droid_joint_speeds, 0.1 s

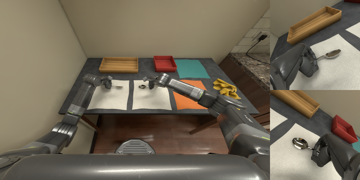R joints 55 35 -73 91 33 -60 64, 543 -122 9, 0 14 -99, 100 0 0, 0, tips 18 36 107, 19 51 108, 7 44 66, -10 41 58, -22 41 53. L joints 25 23 -19 92 27 -70 25, 543 201 10, 0 -22 -98, -100 -2 1, 0, tips 17 -37 105, 19 -53 109, 6 -45 63, -10 -43 56, -22 -42 51. Torso joints 368. Base. Head 0 53. Camera 69 0 592, 60 0 -80, 0 -100 0

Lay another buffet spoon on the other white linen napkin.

[0.00, 0.00, 0.00, 0.00, 0.00, 0.00, 0.00, 1.00, -0.001, -0.012, 0.003, 0.000, 0.010, 0.002, 0.000, 0.000, 0.000, 0.000, 0.000, 0.000, 0.000, 0.000, 0.000, 0.00, 0.00, 0.00, 0.00, 0.00, 0.00, 0.00, 1.00, 0.004, 0.011, 0.001, 0.001, -0.011, 0.002, 0.000, 0.000, 0.000, 0.000, 0.000, 0.000, 0.000, 0.000, 0.000, 0.000, 0.000, 0.000, 0.00, 0.00, 0.00]
